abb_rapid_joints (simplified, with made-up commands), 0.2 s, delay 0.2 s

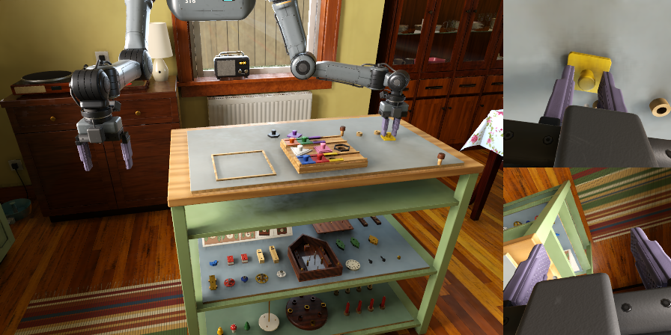R joints 30 2 3 69 -2 -98 -2, 596 -277 145, 0 0 -100, 0 -100 0, 94. L joints 3 12 74 76 -18 -88 -62, 186 683 37, 0 0 -100, -11 -99 0, 30. Torso joints 649. Base. Camera 1429 43 542, -89 6 -45, 7 100 -1
T_ROB_R: MoveAbsJ [29.7,1.5,3.2,68.5,-1.6,-98.3,-1.9], v10, fine, tool0;
T_ROB_R: g_MoveTo 94.0;
T_ROB_L: MoveAbsJ [3.0,12.2,73.8,75.8,-18.4,-88.3,-62.1], v10, fine, tool0;
T_ROB_L: g_MoveTo 29.6;
Set_torso [648.8];
Set_base [0.0,0.0,0.0];

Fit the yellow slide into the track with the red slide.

T_ROB_L: MoveAbsJ [2.9,12.3,73.7,75.6,-18.4,-88.1,-62.0], v10, fine, tool0;
T_ROB_L: g_MoveTo 14.6;
Set_base [0.1,0.0,0.0];
